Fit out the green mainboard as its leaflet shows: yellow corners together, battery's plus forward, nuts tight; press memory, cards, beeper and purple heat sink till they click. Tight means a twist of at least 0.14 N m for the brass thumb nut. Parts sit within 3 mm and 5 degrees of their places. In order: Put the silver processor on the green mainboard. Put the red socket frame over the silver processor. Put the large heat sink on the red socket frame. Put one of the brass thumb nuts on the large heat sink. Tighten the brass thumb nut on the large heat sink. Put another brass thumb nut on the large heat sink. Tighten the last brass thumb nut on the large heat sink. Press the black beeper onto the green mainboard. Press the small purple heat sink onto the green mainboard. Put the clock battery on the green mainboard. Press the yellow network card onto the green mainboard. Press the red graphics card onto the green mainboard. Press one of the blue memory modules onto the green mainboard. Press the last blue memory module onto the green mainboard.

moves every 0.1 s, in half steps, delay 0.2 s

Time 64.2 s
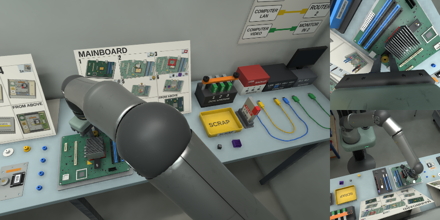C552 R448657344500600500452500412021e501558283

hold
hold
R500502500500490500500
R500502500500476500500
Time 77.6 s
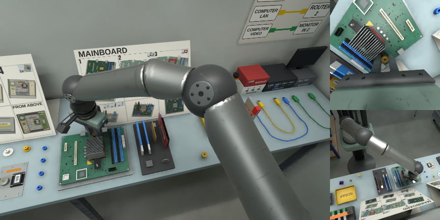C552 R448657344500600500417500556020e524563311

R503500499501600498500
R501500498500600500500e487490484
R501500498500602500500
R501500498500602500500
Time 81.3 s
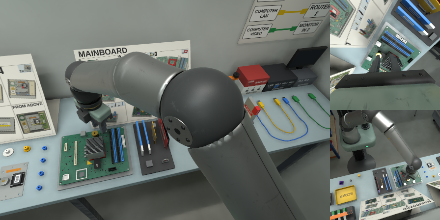C552 R460643342500600500583500445028e521541287

R601498486498474499500
R601500486498474499500
R599502485500476500500
R599504485500476500500
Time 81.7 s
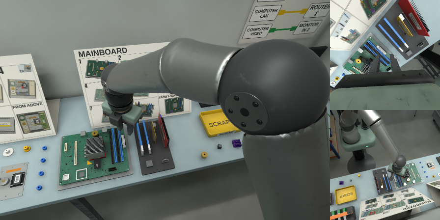C552 R483643339500600500593500463028e535532284

R601506486498474499504
R601506486498474499500
R601508486501474498500
R601510486501476498500
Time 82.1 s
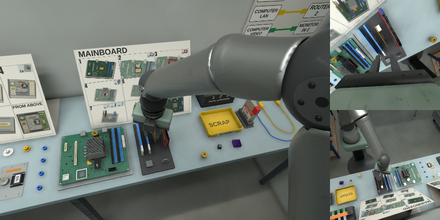C552 R505644336499600500598501482032e547525280

R599514485498476499500
R599516485498474499500
R598520487500476500500
R587524489500478500500
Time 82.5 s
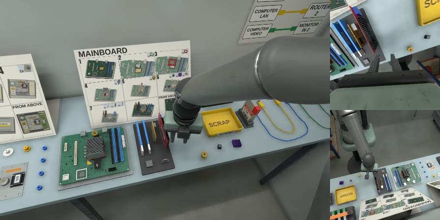C552 R528646333500600500600500501032e557522276

R572528490501482498500
R549528492501488498500
R529524496498492499500
R513516499
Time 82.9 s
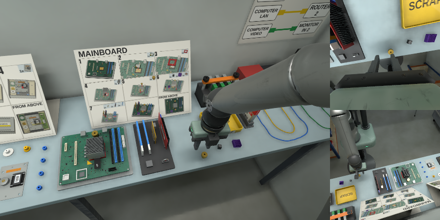C552 R546652330500600501599500517032e562522277

hold
hold
hold
hold
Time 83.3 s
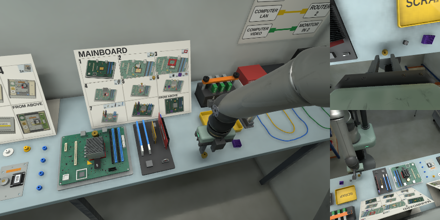C552 R548655330500600500598500519032e563523279

R499512502
R499524502
R500536500
R501542498
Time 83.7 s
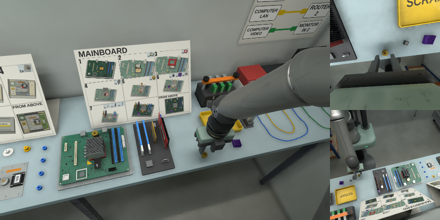C552 R548657330500600500598500519032e562524281

R500538500
R499528502
R500514500
R500504500
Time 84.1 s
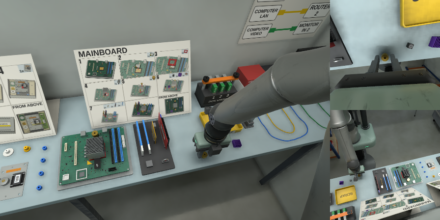C552 R548665330500600500598500519032e560527288

hold
R500500500500500500485
hold
hold
R500500500500500500494
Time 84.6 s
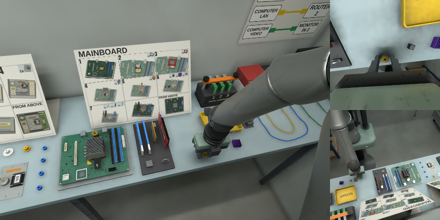C552 R548666330500600500598500519020e560528289

hold
R500500500500500500493
R500500500500500500504
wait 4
R500488500
R497476501
R487458498500494500500
R472444495500488500500
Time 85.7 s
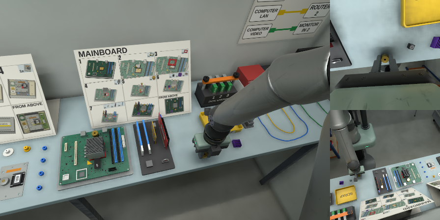C552 R548664330500600500598500519021e561526286

R446446490500478500500
R423456489500470500500
R412466487500466500500
R412474487500464500500
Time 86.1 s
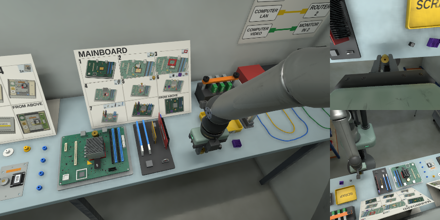C552 R539653328500600500595500532021e559522277

R412480487500462500500
R410484487500464500500
R411488486500464500500
R411490486499464502500
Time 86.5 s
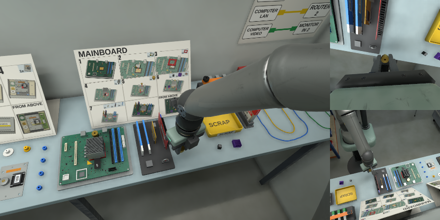C552 R519647325500600500582500557021e554522276

R411492488499464502500
R412494487500464500500
R411494486500464500500
R412496487502464501500
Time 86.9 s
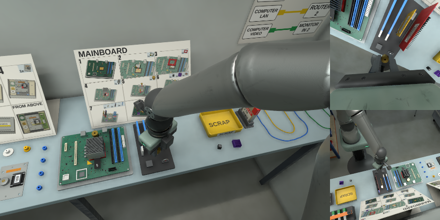C552 R499645323500600500563500577021e547525279

R411498488502464501500
R410500487500464500500
R411502486500464500500
R412504487499464502500
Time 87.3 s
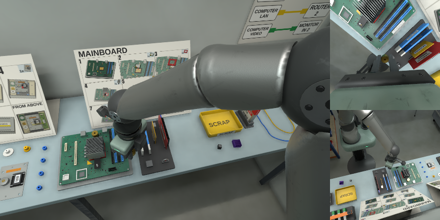C552 R479644319500600500539499592021e538530283

R417506487499466502500
R427510490500470500500
R450518492502480501500
R473526497502490501500
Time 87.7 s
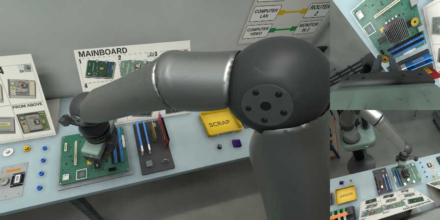C552 R460646316500600500513500599021e528538288

R491528499
R497526498
R500516500
hold
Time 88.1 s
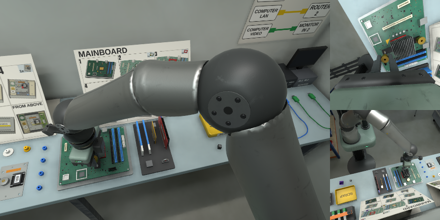C552 R455651316500600500506500600021e524541290

hold
R500500500
hold
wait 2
R502506501
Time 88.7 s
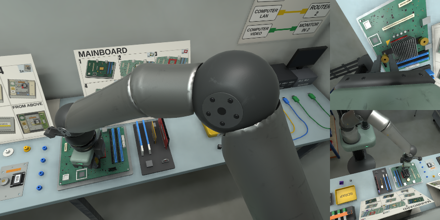C552 R455653316500600501506499600021e524542290

R502512501
R500516500
R500514500
R500512500
R500512500
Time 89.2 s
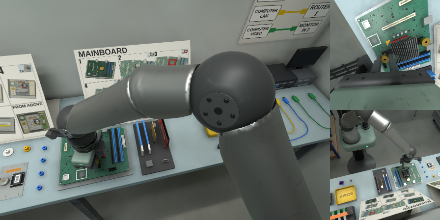C552 R455656316500600500506500600021e523543291

hold
R500504500500506500500
R500504500500544500500
R500504500499584502500
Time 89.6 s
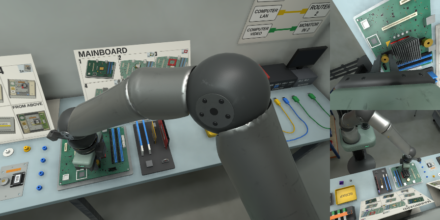C552 R455657316500600501507499600021e522543291

R500504500500598500500
R500504500500602500500
R500504500500604500500
R500504500500604500500
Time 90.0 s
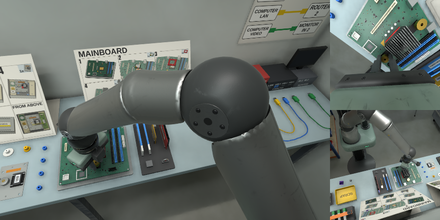C552 R455657316500600500562500578021e519542285

R500504500500604500500
R500504500500604500500e485500480
R500504500500604500500
R500504500499604502500
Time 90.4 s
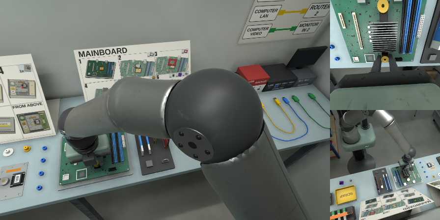C552 R455657316500600500600500510021e515541279

R500504500500604500500
R500504500500602500500
R500506500500604500500
R500506500500604500500
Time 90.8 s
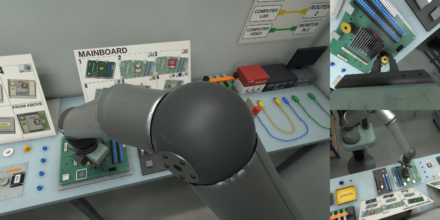C552 R455657316500600500577500436021e511541273

R500506500500604500500
R501506498500604500500
R501506498500604500500
R501506498500596500500
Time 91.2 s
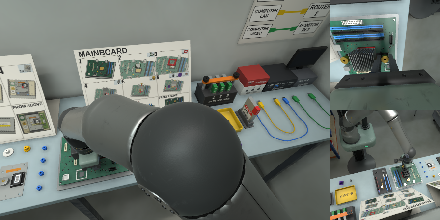C552 R455657316500600500509500400021e507542267

R501504498500560500500
hold
hold
hold
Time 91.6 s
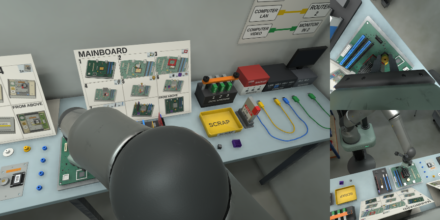C552 R455657316499600500455500411021e504543263

R501506498498500499515
R501506498498500499507
R500504500
hold
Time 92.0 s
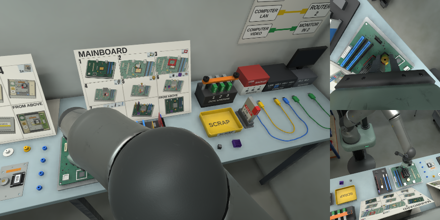C552 R455658316500600500454500411036e504544263

hold
hold
hold
hold
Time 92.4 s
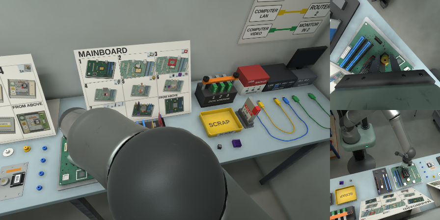C552 R455658316500600500454500411028e504544263

R500498500500492500500
R500496500502478501500
R500496500502452501500
R501498498501420498500
R500500500501402498500
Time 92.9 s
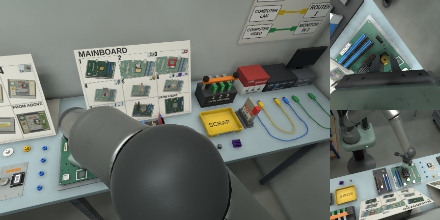C552 R455657316499600500473500404028e505543265

R500500500500396500500
R500500500498396499500
R500500500498396499500
R500500500500396500500
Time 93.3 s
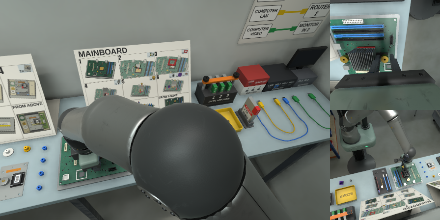C552 R455657316500600500549500413028e509542271

R502500501500396500500
R500500500500396500500
R500500500500396500500
R500500500500396500500
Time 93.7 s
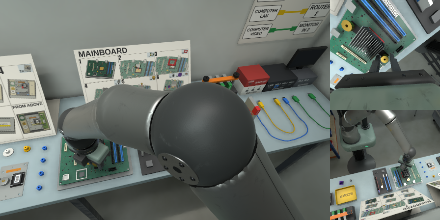C552 R455657316500600501597500475028e514541277

R500500500498396499500
R500500500498396499500
R500500500500396500500
R500500500500396500500
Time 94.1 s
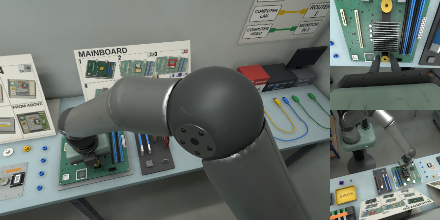C552 R455657316500600500585500553028e518542284

R500500500500396500500
R500500500500396500500
R500500500500396500500
R500500500500396500500
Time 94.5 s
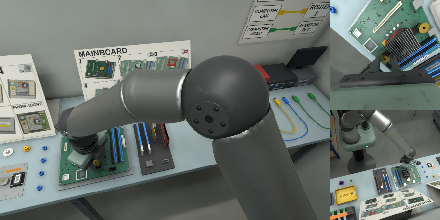C552 R455657316500600500520500598028e522543290

R500500500500396500500
R500500500500396500500
R500500500500396500500e521518536
R500502500500396500500
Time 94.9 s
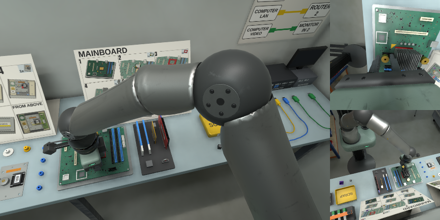C552 R455657316500600500443500582028e526545297

R502500501500396500500
R500500500500396500500
R500500500500396500500
R500502500500396500500
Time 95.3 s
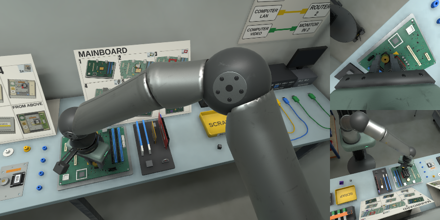C552 R455657316500600500401500515028e531550304

R500500500500396500500
R500500500500396500500
R500500500500396500500
R500500500500420500500
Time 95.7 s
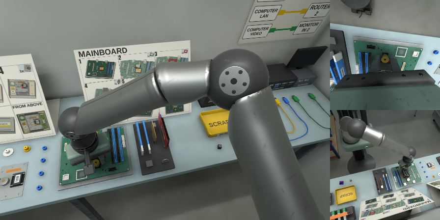C552 R455657316500600500421500439028e534555310

R500502500500462500500
hold
hold
R498500499500502500489
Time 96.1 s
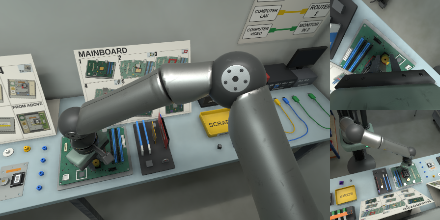C552 R455657316500600500449500414028e536557313

hold
hold
R500500500500500500493
R500500500500506500500
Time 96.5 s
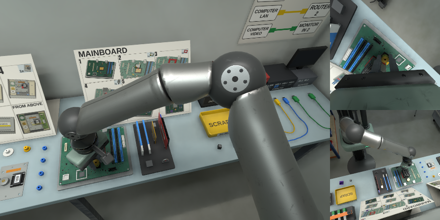C552 R455657316500600500448500415021e535557313

R500500500500544500500
R500500500500586500504
R500500500500604500500e488478478
R500500500500606500500
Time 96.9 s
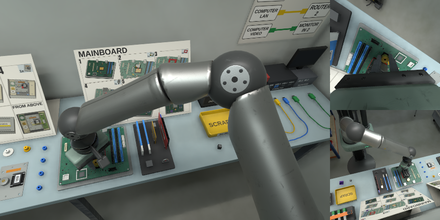C552 R455657316500600500423500437021e534555310

R500500500500604500500
R500500500500604500500
R500500500500604500500
R500500500500606500500
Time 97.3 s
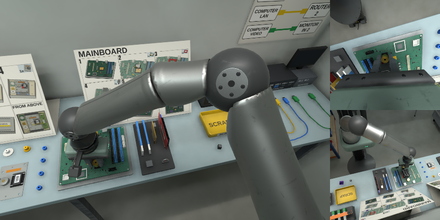C552 R455657316500600500401500513021e531550305

R500500500500606500500
R500500500500606500500
R501500498500604500500
R501500498500604500500
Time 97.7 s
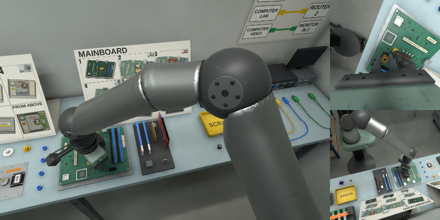C552 R455657316500600500442500581021e526546297

R501500498500606500500
R501500498501606498500
R501500498498604499500
R501500498500604500500
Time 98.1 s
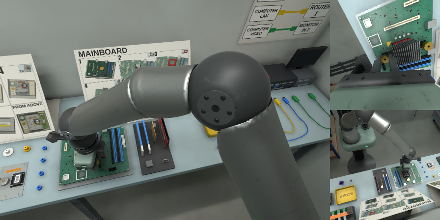C552 R455657316500600500519500598021e522543290

R501500498500604500500
R501500498500606500500
R501500498498606499500
R501500498498604499500
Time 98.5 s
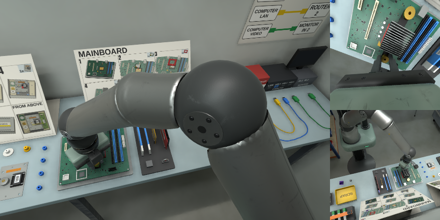C552 R455657316500600501585500553021e518541283

R501500498500604500500
R501500498500604500500
R501500498500604500500
R501500498500606500500
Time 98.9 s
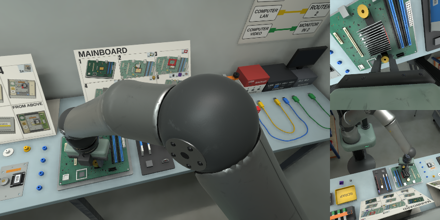C552 R455657316500600500597500475021e513541277

R501500498500606500500e484502477
R501500498500606500500
R501500498500604500500
R501500498500604500500
